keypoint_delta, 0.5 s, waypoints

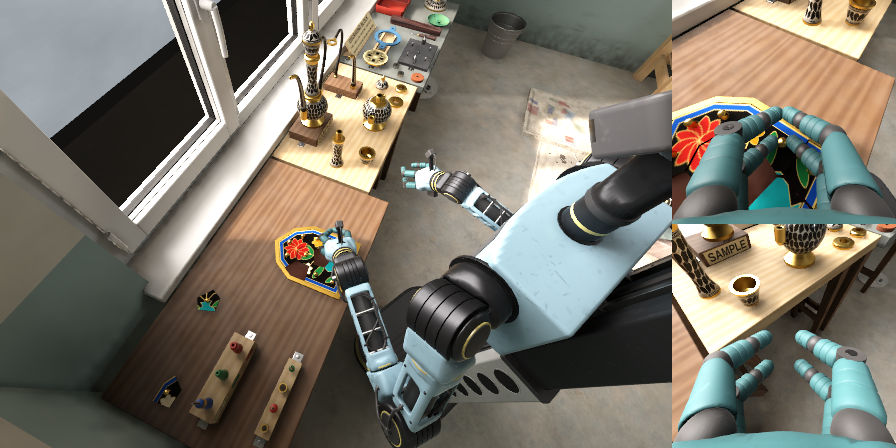R 288 801 656, -35 62 71, 90 2 43, 23, tips 19 -20 131, 19 20 131, -19 20 131, -19 -20 131. L 41 823 426, -15 64 75, 98 0 19, 0, tips 19 5 131, 19 -8 130, -19 -14 131, -19 10 132. Base. Camera 869, 5 87 49, 100 -6 0

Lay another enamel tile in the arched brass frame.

R499501499498498501506498504t500500500i500499500m500500500r500500500 L500508499506499503497499501t500498499i500504499m500506498r500492497 B500500500
